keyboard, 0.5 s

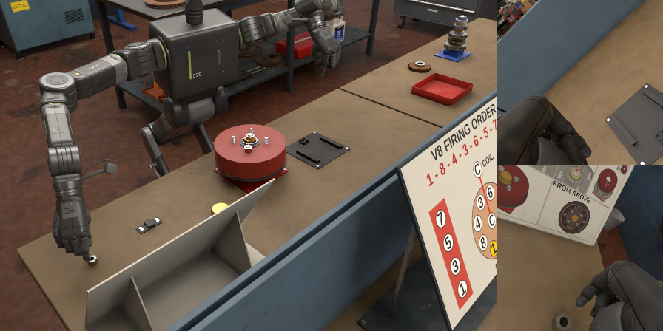R -411 770 743, 0 100 0, 22 0 -98, 20, tips 15 23 124, 15 71 126, 6 44 74, -10 40 66, -21 39 60. L 229 592 1358, 0 100 -1, -57 1 82, 0, tips 21 -44 81, 17 -48 124, 6 -44 74, -10 -40 66, -22 -39 60. Base. Camera 1639, -1 58 81, 100 3 0

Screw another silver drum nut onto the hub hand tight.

R> d1 w1
